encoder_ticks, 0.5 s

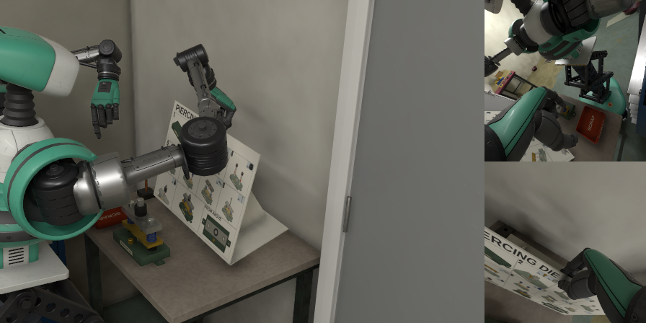R joints 107 18 -77 83 73 -98 67, 536 2 304, -18 1 -98, 98 -9 -18, 0, tips 15 39 124, 24 50 126, 4 52 125, -10 43 56, -22 42 51. L joints 106 77 -84 111 136 -102 -83, 338 266 262, 1 0 -100, 60 80 0, 39, tips 15 -10 124, 15 -84 125, 6 -43 74, -10 -41 66, -21 -39 60. Torso joints 257. Base. Camera -306 -1243 907, 55 72 -42, 81 -59 4
3267,2254,1168,2998,2880,931,2815,0,15,39,124,24,50,126,4,52,125,-10,43,56,-22,42,51,3257,2926,1096,3312,3591,889,1101,39,15,-10,124,15,-84,125,6,-43,74,-10,-41,66,-21,-39,60,257,0,0,2048

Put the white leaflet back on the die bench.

3235,2243,1140,2955,2875,970,2800,0,22,74,105,16,27,113,5,40,119,-11,42,56,-21,41,51,3254,2927,1094,3314,3589,891,1099,39,14,-9,124,15,-84,125,6,-43,74,-10,-40,65,-22,-39,59,258,0,0,2048
